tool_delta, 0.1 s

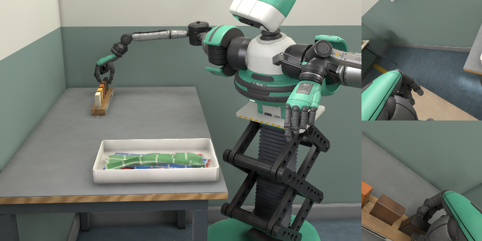R -351 484 1942, -1 100 -2, -100 -1 -1, 19, tips 15 27 124, 25 61 126, 6 62 126, -10 43 56, -22 42 51. L 292 397 1040, -1 100 0, 52 0 86, 30, tips 15 -16 124, 15 -78 126, 6 -44 74, -10 -40 66, -21 -39 59. Base. Camera 1352, 0 33 94, 100 0 0

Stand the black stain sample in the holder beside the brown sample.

R500499493500500500522t500489500i499514500m500513500r500498506l500499503 L500500500500500500501t500500500m500500500r500500500l500500500 B500500500
